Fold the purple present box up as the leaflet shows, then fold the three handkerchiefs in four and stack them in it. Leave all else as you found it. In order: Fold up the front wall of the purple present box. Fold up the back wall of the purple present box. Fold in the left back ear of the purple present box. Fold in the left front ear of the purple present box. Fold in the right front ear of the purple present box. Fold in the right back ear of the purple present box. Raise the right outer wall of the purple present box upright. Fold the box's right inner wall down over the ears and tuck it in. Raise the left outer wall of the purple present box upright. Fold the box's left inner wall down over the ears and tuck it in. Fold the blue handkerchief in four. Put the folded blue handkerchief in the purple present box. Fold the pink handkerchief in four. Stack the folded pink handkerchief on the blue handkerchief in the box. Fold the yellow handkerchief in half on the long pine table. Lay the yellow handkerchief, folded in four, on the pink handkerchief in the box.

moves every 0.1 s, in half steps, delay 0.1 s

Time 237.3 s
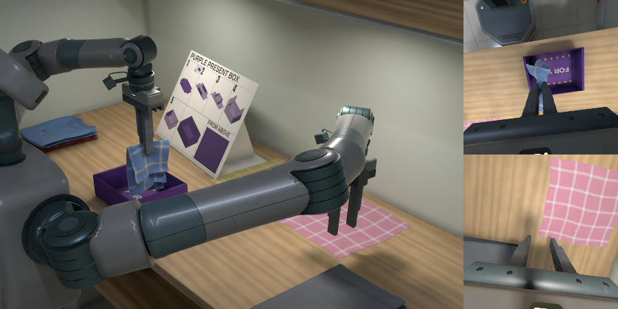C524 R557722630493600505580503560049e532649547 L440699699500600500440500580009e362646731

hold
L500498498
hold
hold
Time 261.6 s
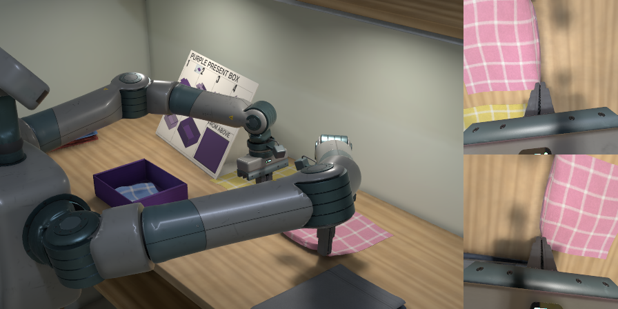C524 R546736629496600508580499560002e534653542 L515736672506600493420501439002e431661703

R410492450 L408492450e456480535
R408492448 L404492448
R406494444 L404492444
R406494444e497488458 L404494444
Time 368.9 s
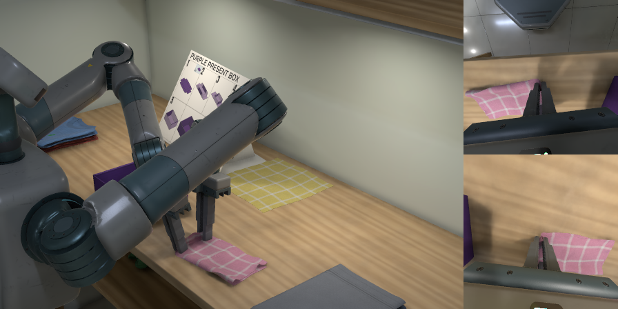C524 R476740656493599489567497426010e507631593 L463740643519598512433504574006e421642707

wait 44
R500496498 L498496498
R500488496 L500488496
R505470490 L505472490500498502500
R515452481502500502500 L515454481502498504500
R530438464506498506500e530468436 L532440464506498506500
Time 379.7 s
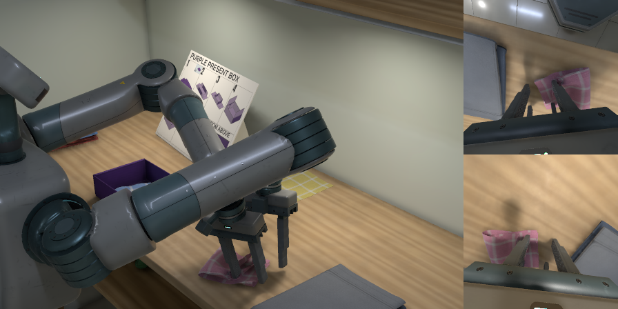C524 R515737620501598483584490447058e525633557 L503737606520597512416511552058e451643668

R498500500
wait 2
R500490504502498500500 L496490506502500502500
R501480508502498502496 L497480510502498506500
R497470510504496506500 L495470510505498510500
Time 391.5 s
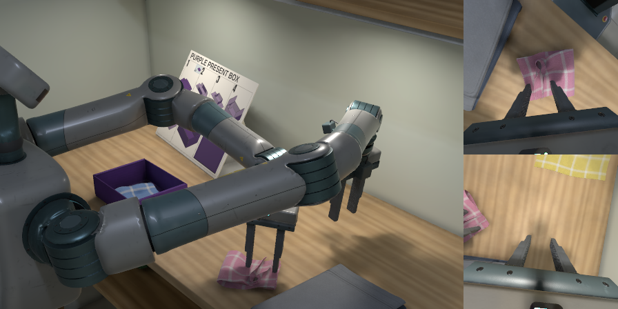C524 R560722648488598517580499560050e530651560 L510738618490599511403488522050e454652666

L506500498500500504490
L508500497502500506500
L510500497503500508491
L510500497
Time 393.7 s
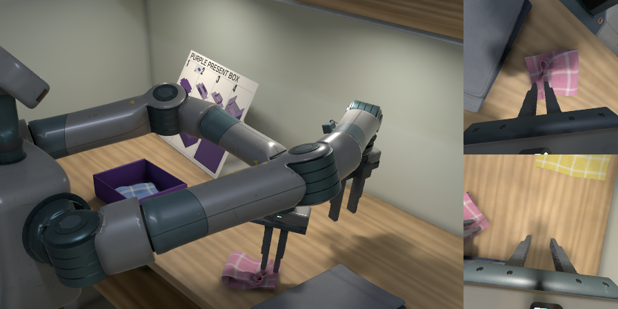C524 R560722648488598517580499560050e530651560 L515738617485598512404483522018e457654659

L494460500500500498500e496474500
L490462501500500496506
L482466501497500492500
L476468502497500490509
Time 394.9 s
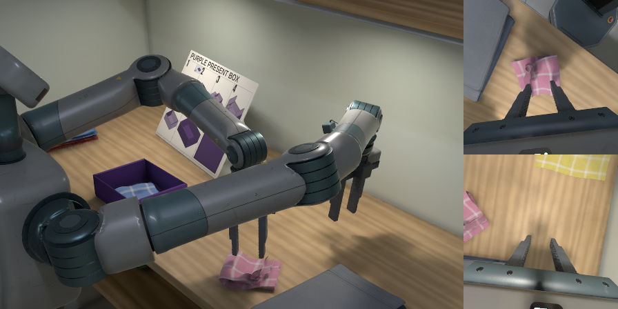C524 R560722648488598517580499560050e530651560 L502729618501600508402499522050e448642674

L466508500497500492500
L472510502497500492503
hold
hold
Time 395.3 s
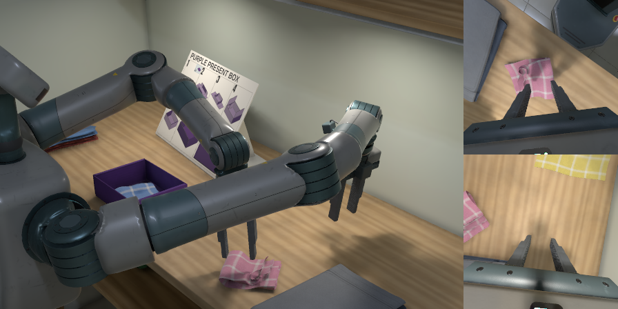C524 R560722648488598517580499560050e530651560 L497730618506600506403504522053e445641679

L494500498
hold
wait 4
L486504505
L476512508
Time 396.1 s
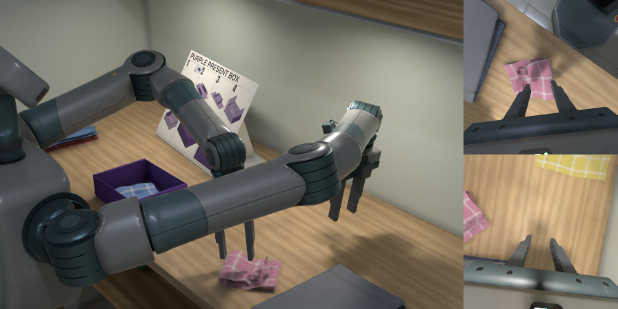C524 R560722648488598517580499560050e530651560 L497731618506600506403505522053e444641680

L476526508
L482534505
L492538503
L496534500e506516498
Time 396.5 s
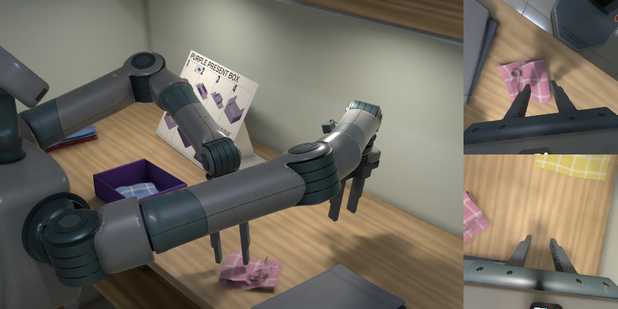C524 R560722648488598517580499560050e530651560 L494735619506600506403505522053e444642682

L498528500e506516498
L498520500
L500512500
L504506500500500498492
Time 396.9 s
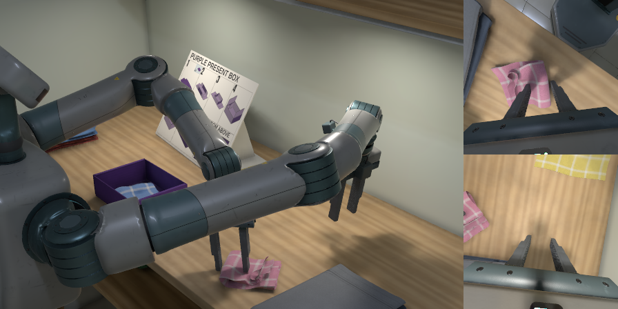C524 R560722648488598517580499560050e530651560 L494739619506600506403505522053e445645682

L508502497
L508500497500500500492
L510498497
L510498497500500500493
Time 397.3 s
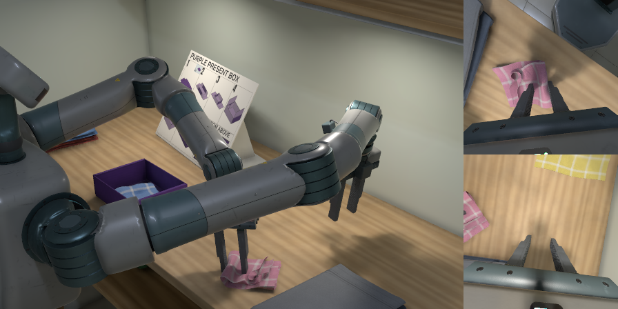C524 R560722648488598517580499560050e530651560 L495740618506600506403505522036e445645681

L510498497
L510498497500500498492
L510498497
L510500497500500500492
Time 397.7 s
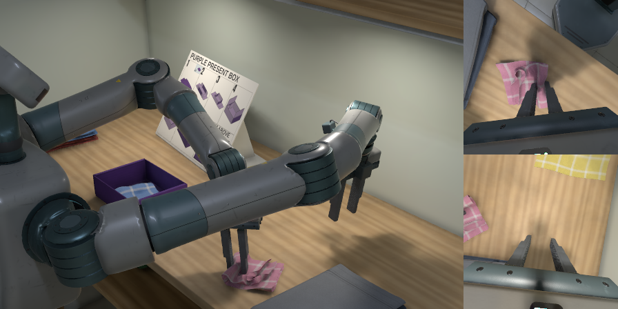C524 R560722648488598517580499560050e530651560 L497740618507600506403505522021e446646680

L510500497
L508500497
hold
L502500500
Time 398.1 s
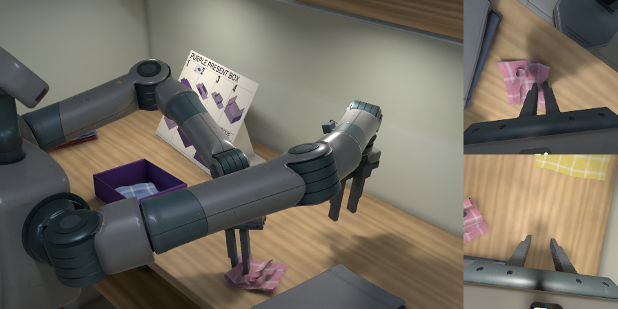C524 R560722648488598517580499560050e530651560 L499740617506600506403505522015e447646679

hold
L500500500500500498493
L498500500500500498493
L498500500500500500494
L498502502500500500500
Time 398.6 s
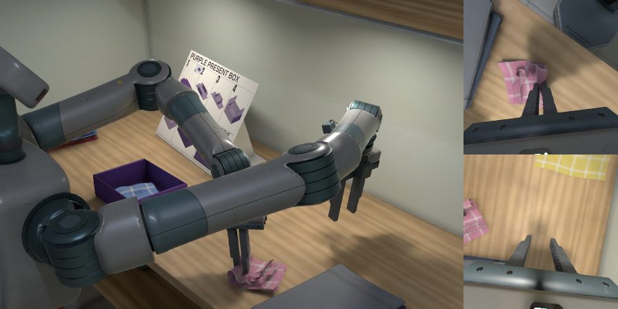C524 R560722648488598517580499560050e530651560 L499739617507600506403505522008e447646679

hold
hold
hold
hold
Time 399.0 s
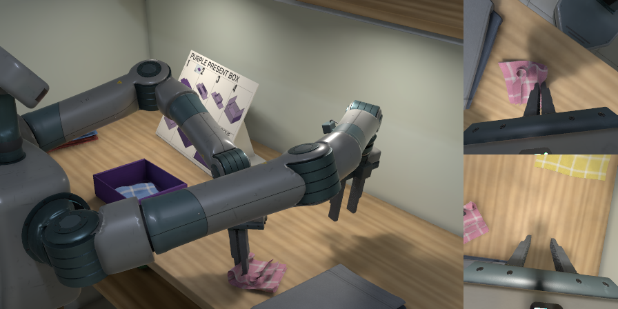C524 R560722648488598517580499560050e530651560 L499740617507600505403505522005e447646679

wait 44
L500484502
L504468502
L510450501
L512442499500500502500
L510438497
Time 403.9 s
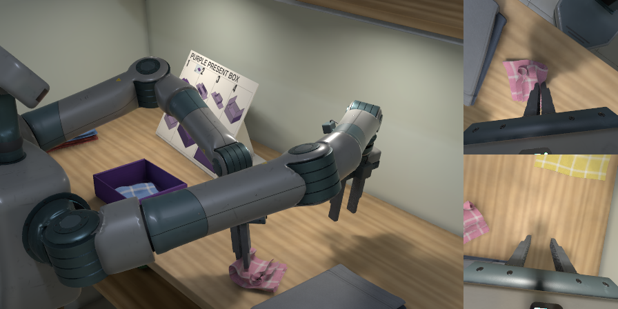C524 R560722648488598517580499560050e530651560 L500735617507600506403505522005e446645679

L508438497502500504500
L504434500502496504500
L498430502502492504500
L496426504500490506500
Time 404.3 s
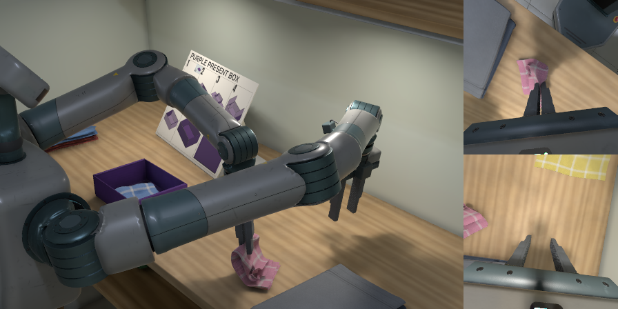C524 R560722648488598517580499560050e530651560 L502725617504600506402503521005e446640677

L492424505500488506500
L489424511500482504500e486458495
L485426517500476502500
L478428528500470500500
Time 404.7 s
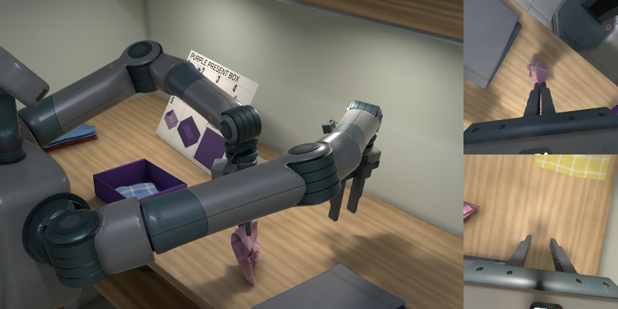C524 R560722648488598517580499560050e530651560 L501714618501600507401500514005e444634676

L470432536500466500500
L465442542500464500500
L461452547500462500500
L461460549500460500500
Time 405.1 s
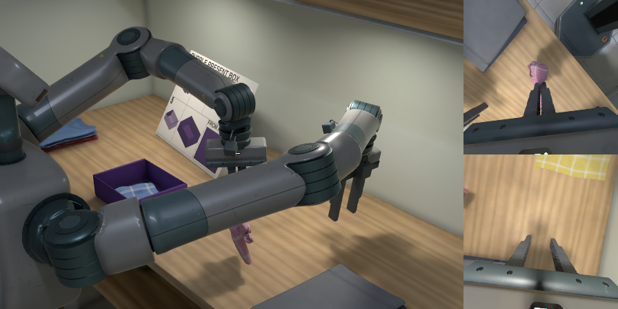C524 R560722648488598517580499560050e530651560 L497704624500600507400500496005e439626679

L459466551502458500500
L457472553502456502500
L454476555500454502500
L452480559500452500500e451478541
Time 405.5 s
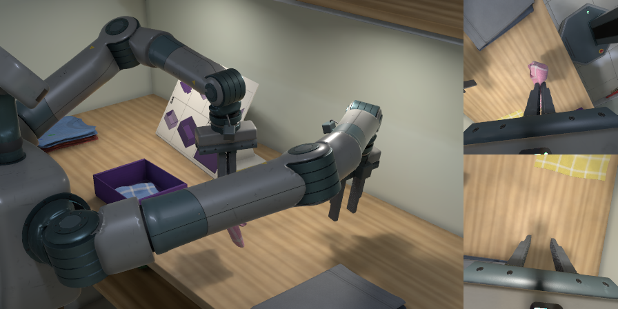C524 R560722648488598517580499560050e530651560 L491698632498600507404500473005e432621685

L450484563500452500500e445478546
L446486566500450500500e439480548
L445490570498450498500e435486552
L441492572498450498500
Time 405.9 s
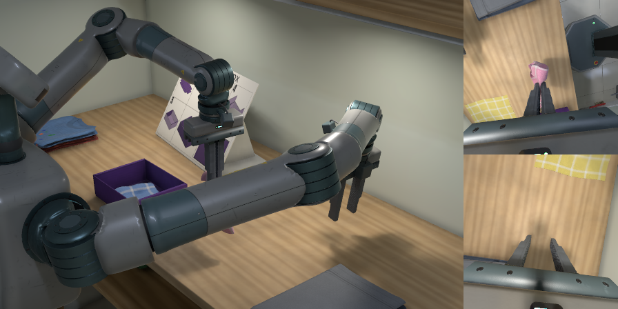C524 R560722648488598517580499560050e530651560 L484696642497600506414500448005e423617692

L439494576498448496500
L437494580498448496500
L435494583498448496500
L433496583496448496500
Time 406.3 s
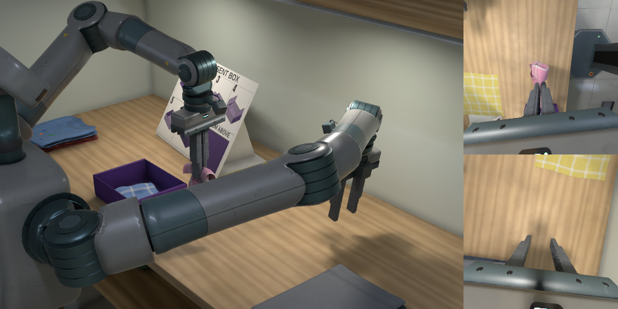C524 R560722648488598517580499560050e530651560 L474695654497600504432501426005e411615701

L433496583496448496500e405502554
L435496583498448496500e405502550
L437498580498448496500e409502542
L439498578500448498500
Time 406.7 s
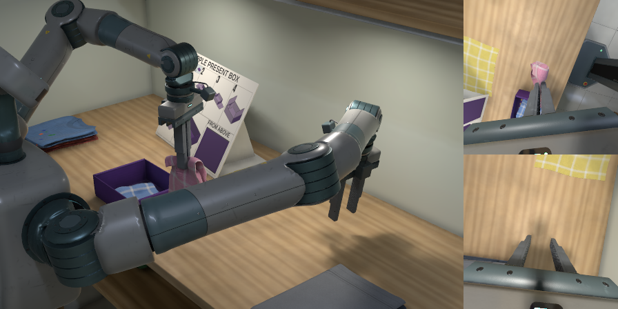C524 R560722648488598517580499560050e530651560 L464695667499600501456501410005e396615710

L441498574500450500500
L443498574500452500500
L445498570500452500500
L444500568500454500500
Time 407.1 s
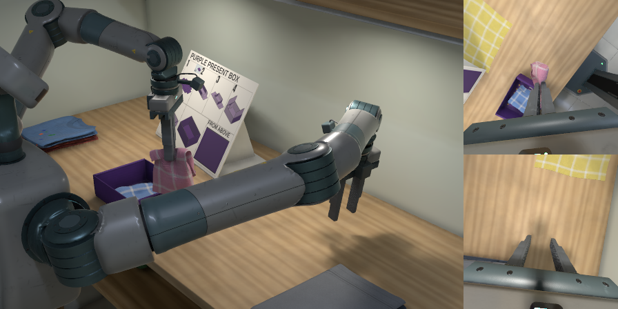C524 R560722648488598517580499560050e530651560 L455695679500600500482500402005e382616716

L446500566502456500500e435508518
L448500564502458502500e437508516
L450500562502460502500e441508512
L452500559500460502500e443514514
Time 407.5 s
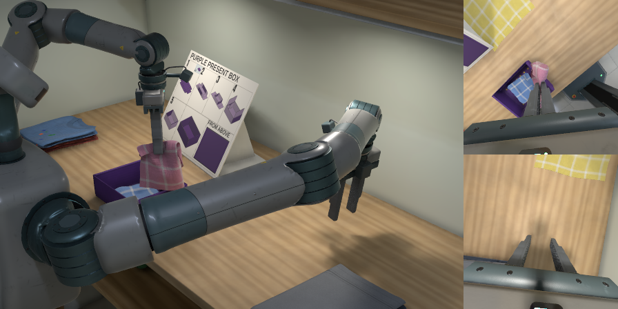C524 R560722648488598517580499560050e530651560 L447695690500600501506501400005e370618720

L454500559500462500500e443516512
L454500557500464500500e445516512
L454500557502466500500
L456500555502468500500
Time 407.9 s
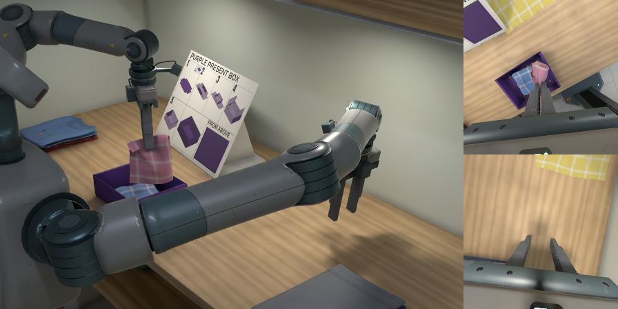C524 R560722648488598517580499560050e530651560 L440696699499600500527500404005e360620722

L458502555502470500500
L459504551500472500500
L461504549500474500500
L461504547500476502500
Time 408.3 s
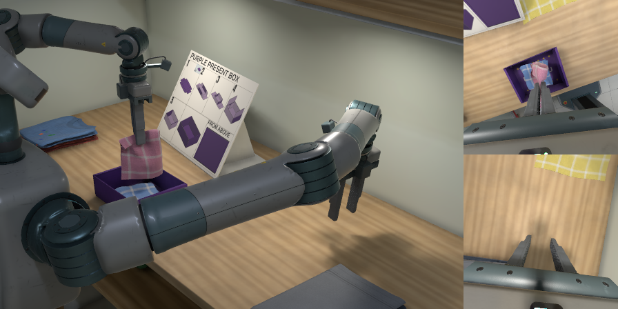C524 R560722648488598517580499560050e530651560 L433696708500600500542500409005e351623723

L465506542502476502500
L467510540502478502500
L470516536502480500500e473536512
L470524534500484500500e475542514
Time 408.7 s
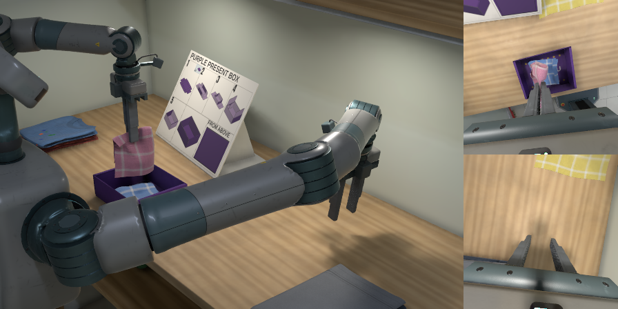C524 R560722648488598517580499560050e530651560 L428698716499600500554501416005e344627724

L474530532500486500500
L481526521500490500500
hold
hold
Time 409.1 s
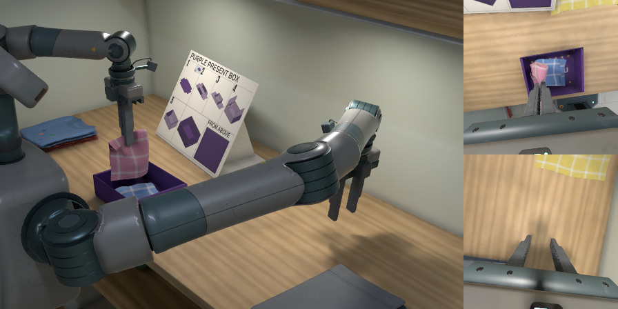C524 R560722648488598517580499560050e530651560 L424702721499600500560501420005e340633726

hold
hold
hold
hold
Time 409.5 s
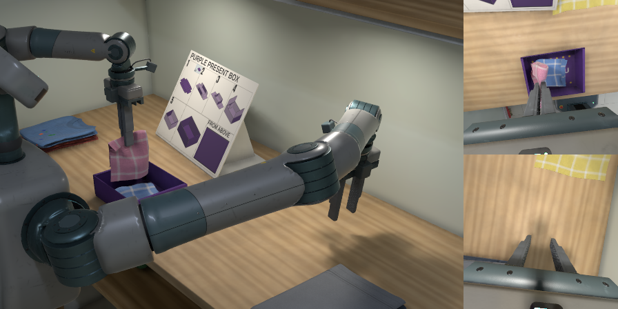C524 R560722648488598517580499560050e530651560 L424703721499600500560501420005e339633726

hold
L500496496
L500496494
hold
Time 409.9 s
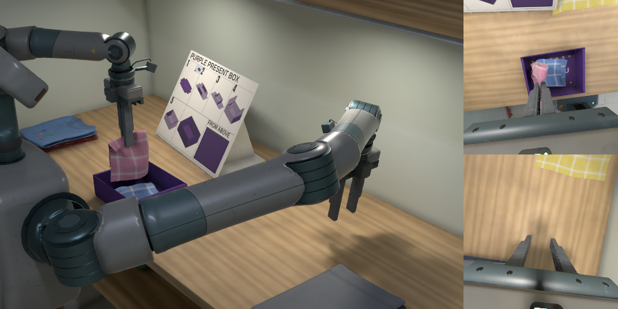C524 R560722648488598517580499560050e530651560 L424703721499600500560501420005e339633726

hold
hold
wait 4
L496508504
L493520509500502498500
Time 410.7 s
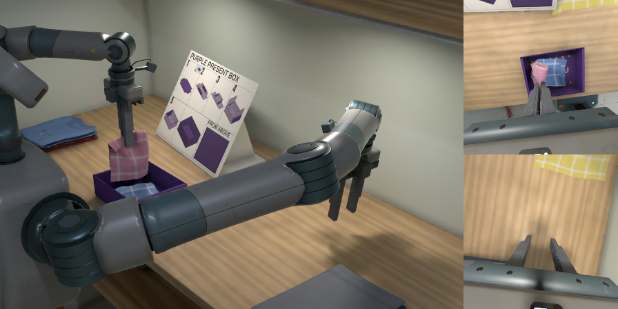C524 R560722648488598517580499560050e530651560 L424703720499600500560501420005e339633726

L489532515
L487540515500502498500
L489542511500504498500
L494542502500504500500
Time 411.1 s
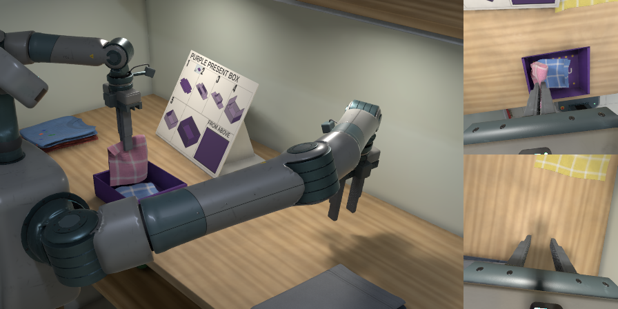C524 R560722648488598517580499560050e530651560 L422708723500600500559500419005e338636727

L503542490502504500500
L514544477504502502500
R500498498 L529554460508502505500
L538564445513500509500e589504512
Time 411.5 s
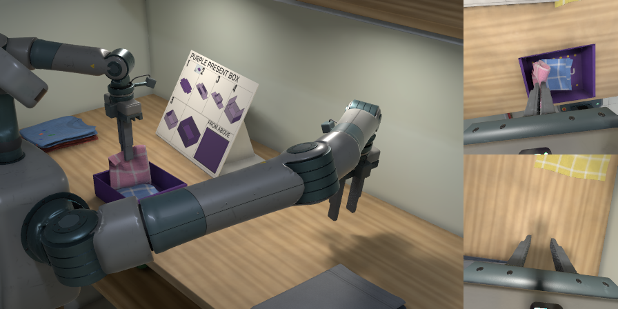C524 R560722648488598517580499560050e530651560 L423715722499600501558501418005e338639728

L548574433515500511500
L549578429515500511500
L544574435511500507500
L534566446508500505500
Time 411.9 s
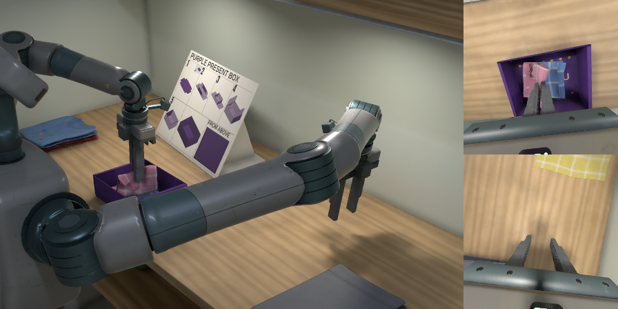C524 R560722649488598517580499560050e530651560 L431727712493599509557511419005e353639729

L524548462
L514532475502500500504
L509518483
L507508487496500496505
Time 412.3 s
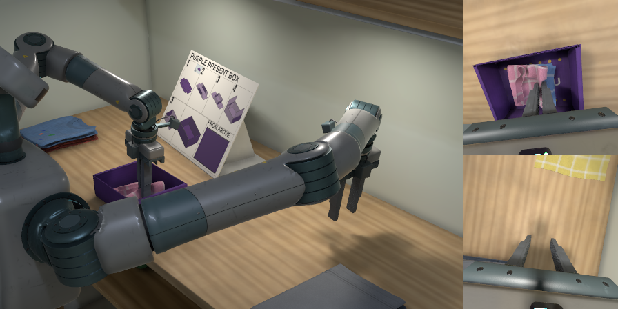C524 R560722648488598517580499560050e530651560 L434735706491599511557514419007e365641729

L507502487491500493500
L509498485485500489512
L509496485481500485500
L511494483477500482514
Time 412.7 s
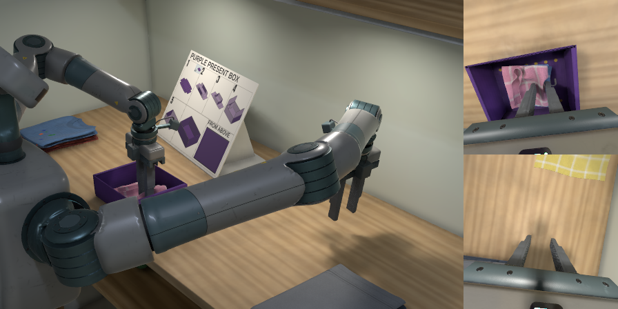C524 R560722648488598517580499560050e530651560 L436736704495600507557508419024e365642730

L511494481479500483500
L511494483481500485512e468514504
L507494485487500489500
L505494490491500493504
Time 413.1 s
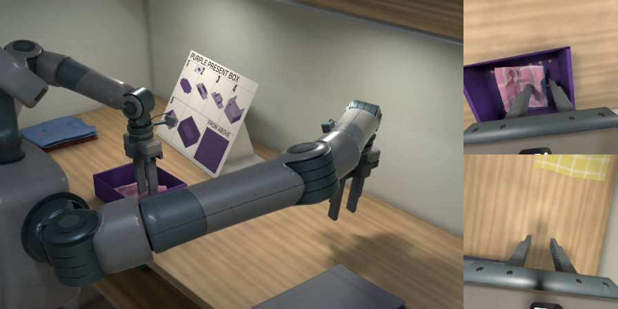C524 R560722648488598517580499560050e530651560 L437735702503600496558495418050e358646731

hold
hold
L500498496
hold
hold
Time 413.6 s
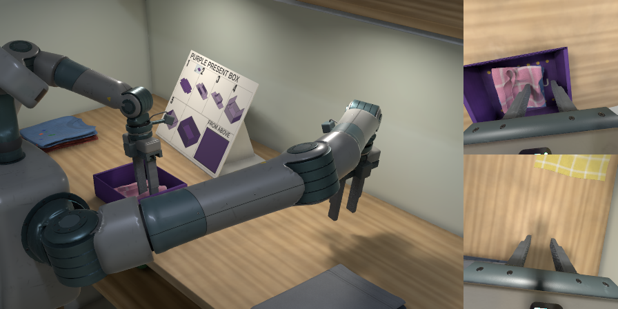C524 R560722648488598517580499560050e530651560 L438735701506600492557490419054e355646731

L500490498498502500500
L498480498498502500496
L494464498500502500500
L486454499502500502480
L468456502506500504500
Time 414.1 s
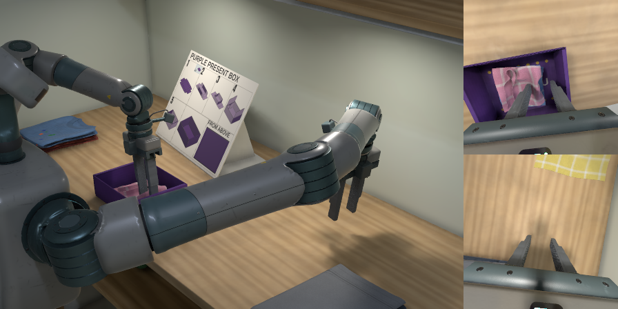C524 R560722649488598517580499560050e530651560 L438732701506599491557490418050e355645731

L450468507508500505480
L437486516511500509500
L431504523513500509490
L439518524
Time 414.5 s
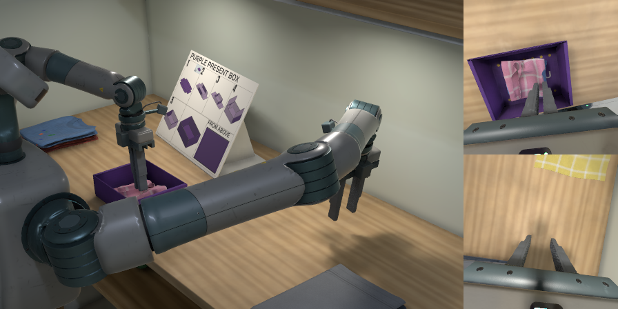C524 R560722648488598517580499560050e530651560 L432727702504600495557494418010e349643730

L451526523506500506500e472512500
L465528522
L473526522
L478522524
